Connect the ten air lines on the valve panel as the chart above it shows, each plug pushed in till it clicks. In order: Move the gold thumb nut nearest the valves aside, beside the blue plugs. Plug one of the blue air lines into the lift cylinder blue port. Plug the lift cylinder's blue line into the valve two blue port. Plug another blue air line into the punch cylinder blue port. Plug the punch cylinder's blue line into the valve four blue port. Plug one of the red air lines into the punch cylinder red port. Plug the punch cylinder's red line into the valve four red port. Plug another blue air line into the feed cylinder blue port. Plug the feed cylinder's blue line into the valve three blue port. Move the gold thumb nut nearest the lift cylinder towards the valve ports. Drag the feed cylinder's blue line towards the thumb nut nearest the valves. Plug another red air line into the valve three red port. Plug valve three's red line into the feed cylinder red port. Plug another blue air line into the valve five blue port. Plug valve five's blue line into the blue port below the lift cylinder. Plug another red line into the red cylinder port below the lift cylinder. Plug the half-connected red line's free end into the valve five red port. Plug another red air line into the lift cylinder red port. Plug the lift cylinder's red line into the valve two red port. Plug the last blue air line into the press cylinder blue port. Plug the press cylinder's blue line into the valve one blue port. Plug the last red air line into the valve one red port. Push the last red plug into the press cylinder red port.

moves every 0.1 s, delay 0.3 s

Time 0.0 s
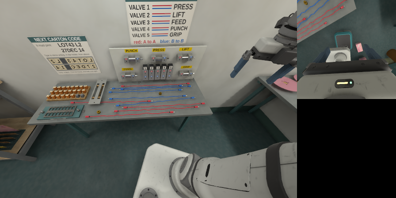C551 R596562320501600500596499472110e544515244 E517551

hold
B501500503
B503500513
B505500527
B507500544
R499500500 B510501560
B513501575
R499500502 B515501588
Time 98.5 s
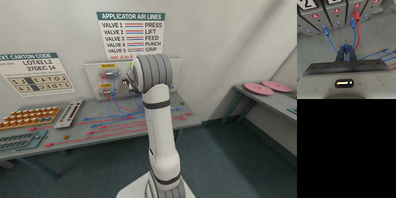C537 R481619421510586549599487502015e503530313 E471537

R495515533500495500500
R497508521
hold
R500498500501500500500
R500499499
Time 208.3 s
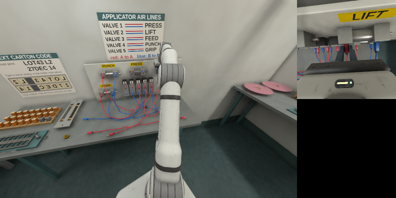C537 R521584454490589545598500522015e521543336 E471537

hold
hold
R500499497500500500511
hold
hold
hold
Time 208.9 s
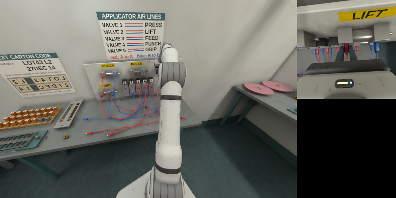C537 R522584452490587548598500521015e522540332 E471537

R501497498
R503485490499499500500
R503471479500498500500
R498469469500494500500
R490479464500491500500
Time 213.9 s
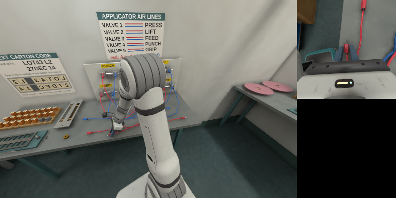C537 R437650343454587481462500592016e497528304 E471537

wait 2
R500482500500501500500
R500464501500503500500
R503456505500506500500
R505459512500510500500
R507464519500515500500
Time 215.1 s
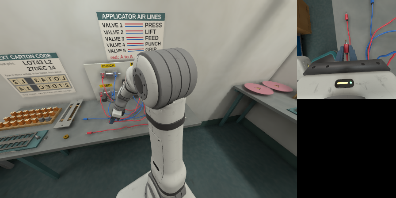C537 R441623353450587495490500600015e509522288 E471537

R512483527500519499500
R513485528500519499500
R514488529500519500500
R515491531500519500500
R515495532500518499500
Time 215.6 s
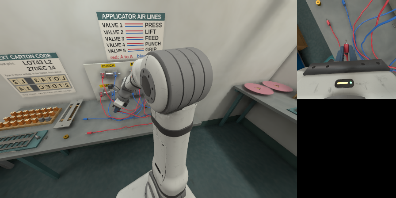C537 R447613367452587512524500597015e511522285 E471537

R515498533501518499500
R516500532500519500500
R515500532500519500500
R514500532500519499500
R513500531500519499500
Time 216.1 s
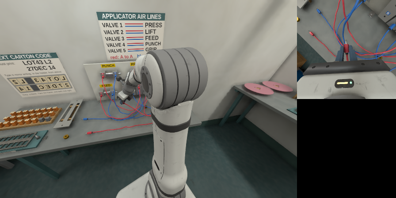C537 R455611383458587526553500585015e511522288 E471537

R512500531501519500500
R511500530501519500500
R511500531500519499500
R510501532500518499500
R509503535500518500500
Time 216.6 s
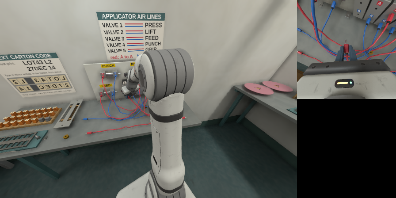C537 R461611400469587539579501562015e509524296 E471537

R507504536500518500500
R503507536500515500500
R499510536500510500500
R496512535501507500500
R495511532501505500500
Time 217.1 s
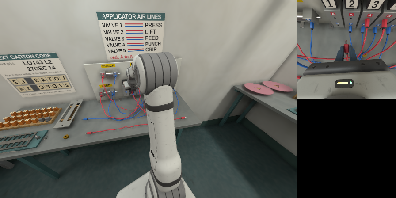C537 R466612418484587546595501533015e505528308 E471537

R496507519
hold
hold
hold
hold
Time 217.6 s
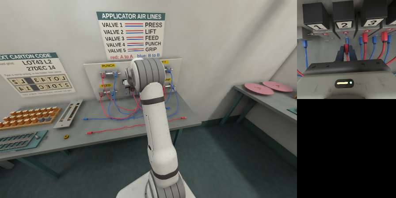C537 R464617432488587548597501523015e500535322 E471537

R500500500
hold
R500500501
R500499504499501499500
R499499508
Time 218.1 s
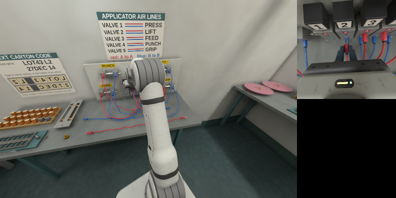C537 R464617432488587548597500523015e500535322 E471537

R498500510
R498500510
R499500510
R498499511
R498499511
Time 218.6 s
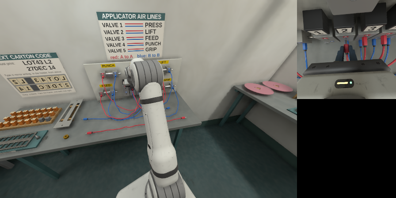C537 R463617436489588547597500523015e499537325 E471537

R498500513
R498500512
R498500513
hold
hold
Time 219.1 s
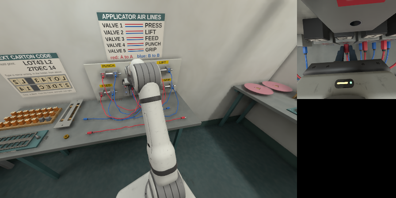C537 R462617441489588546597500523015e498541330 E471537

R499499504
R500499499
R501499498
hold
hold
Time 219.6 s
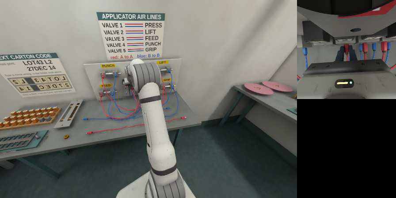C537 R462617440490588546597500523015e498541330 E471537

R501499498500501500511
hold
hold
hold
R500499499
hold
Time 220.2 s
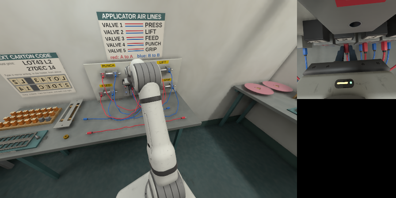C537 R463617440489587548598500522020e498540328 E471537

R500497498
R502484489500499500500
R503470479500498500500
R501466469500496500500
R496472465500493500500
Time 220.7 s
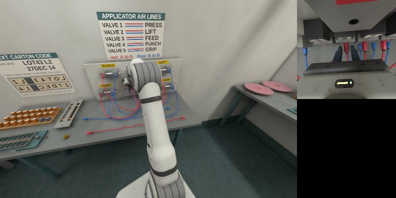C537 R463616439489587547598500522026e498539328 E471537

R491480459500489500500
R487485453500487500500
R483490448499485500500
R480493446499483500500
R478496446500482501500
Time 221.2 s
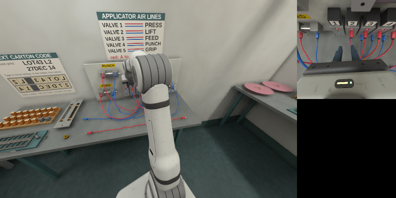C537 R460601418482587546593500537026e504528307 E471537

R476497447500482501500
R473500450499481500500
R469502454499481500500
R464505461499480500500
R459508470499480500500
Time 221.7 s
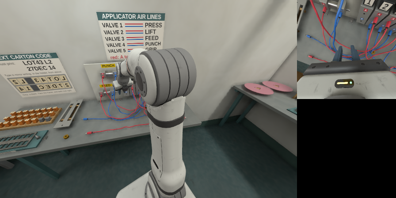C537 R449599390468587538576500564026e509522289 E471537

R452513483499481501500
R448517494500481501500
R446519502500481501500
R445519505500482501500
R445519505499483501500
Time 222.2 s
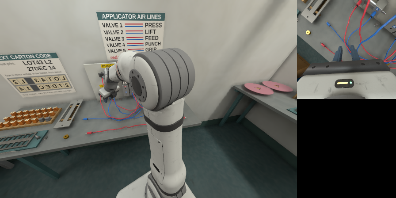C537 R426604376457587525549500587026e503523292 E471537

R445519504500482501500
R445519502500481501500
R445519500500481501500
R448522498500482501500
R453526498500483501500
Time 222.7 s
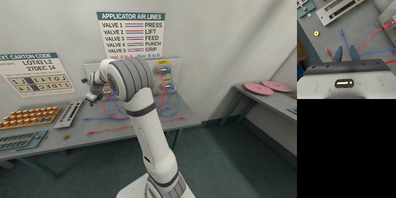C537 R398614378452587509518500598026e485533308 E471537

R466531499500487501500
R479535500500492501500
R491536500500495501500
R497535500500497500500
R500523500
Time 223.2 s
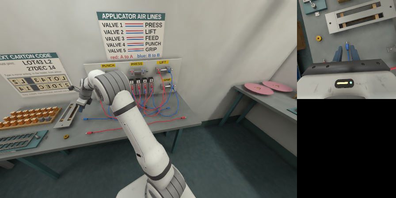C537 R377629376451587496492500600026e469546319 E471537

R500508500
hold
hold
R501511500
R501521499500501501500
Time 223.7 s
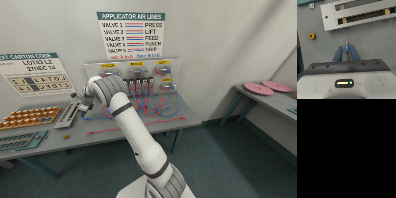C537 R376639376451587494489500599026e466550322 E471537

R500523500
R500516500
R501511500
R500509500
R500505500
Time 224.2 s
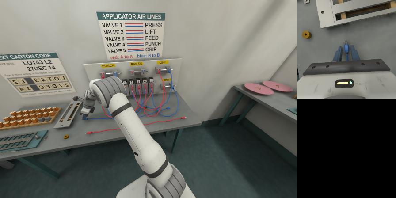C537 R376647376450586495490500599026e465552323 E471537

hold
hold
R500500500501500500474
hold
hold
hold
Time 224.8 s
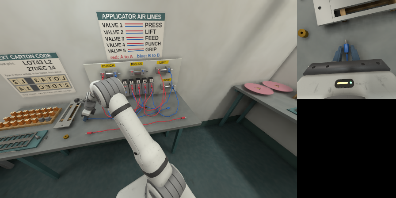C537 R376649376450586495490500599026e464553324 E471537

hold
hold
R501481489499500502500
R501463479499500504500
R501453473500500505500
R500456475500500506500
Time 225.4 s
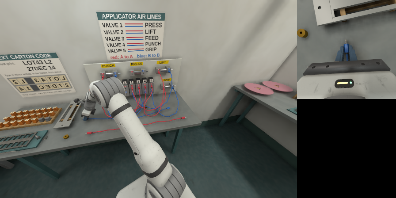C537 R376649376450586495490500600015e465551322 E471537

R498455477499500506500
R496453479499501506500
R494452481500502506500
R494452482500502506500
R493450481500502507500
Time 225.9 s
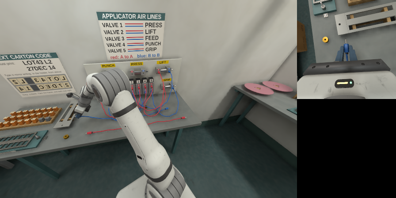C537 R376625363441581495491500600015e475538310 E471537

R492448482500502507500
R491446482500502507500
R491445482500502507500
R491445483500503508500
R490446483500503508500
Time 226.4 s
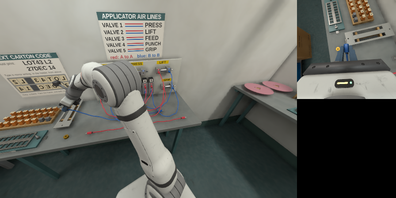C537 R373598353432573497495499600015e484530299 E471537

R490446484500503508500
R490445484500503507500
R490445484500503507500
R489445484500503508500
R489445484500503508500
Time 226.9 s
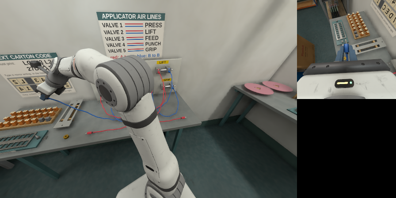C537 R368572345423564501500498600015e489527292 E471537

R490445484500503508500
R490445483500503508500
R490446484500503508500
R490445484500503507500
R491449485500503507500
